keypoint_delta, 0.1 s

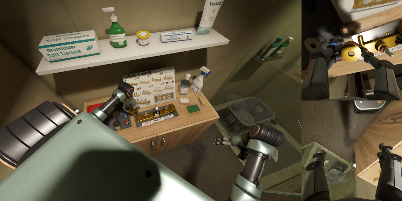R 435 648 137, 0 100 0, -85 0 53, 126, tips 0 -75 146, 12 74 147, -12 74 147. L -144 712 425, 0 100 -1, 100 0 -6, 39, tips 0 29 145, 12 -27 146, -12 -28 146. Base. Head 32 54. Camera 1661, 0 81 59, 100 0 0

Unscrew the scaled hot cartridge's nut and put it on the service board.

R499500500501499500501499500 L455520522486501497516501505t500479493i500515496m500516495 B500500500
